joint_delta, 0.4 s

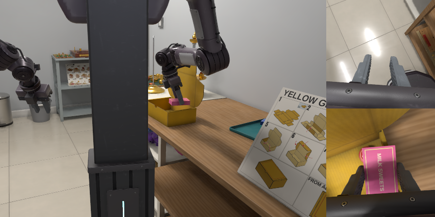R joints 1 18 -8 91 -35 -93 131, 439 -305 110, 0 -34 -94, -100 -2 0, 53. L joints 1 74 -60 116 0 -32 69, 363 269 114, 51 -14 -85, -26 -97 0, 32. Torso joints 925. Base. Camera -820 45 456, 94 -21 -28, -21 -98 2

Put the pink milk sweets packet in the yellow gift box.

R670520399334435591462495 L499502499502503500499500
